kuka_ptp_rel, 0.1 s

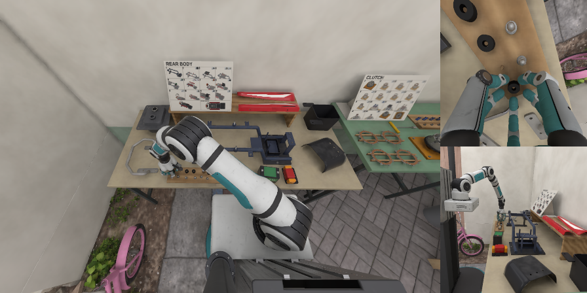R joints -56 60 84 0 36 -43, 396 496 29, 0 0 -100, -15 99 0, 37, tips 0 -26 147, 25 -8 147, 16 21 147, -16 21 146, -25 -8 146. Torso joints 713. Base. Head 0 57. Camera 12 191 906, 54 0 -84, 0 -100 0

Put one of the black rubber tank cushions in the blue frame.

PTP_REL {A1 0.04, A2 -0.97, A3 0.47, A4 0.00, A5 0.51, A6 -0.04}
GRIP(44.8)
